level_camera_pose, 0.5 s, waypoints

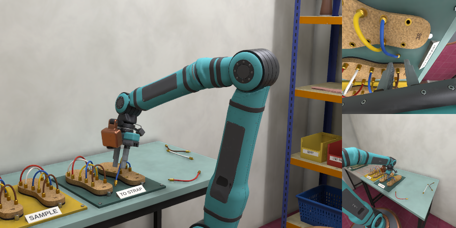R -186 541 1624, -15 94 -30, 88 -1 -47, 24. Camera 627, 0 21 98, 100 -1 0
R454635656485594470588499453024

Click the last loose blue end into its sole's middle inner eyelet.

R451649653496590457599497483024
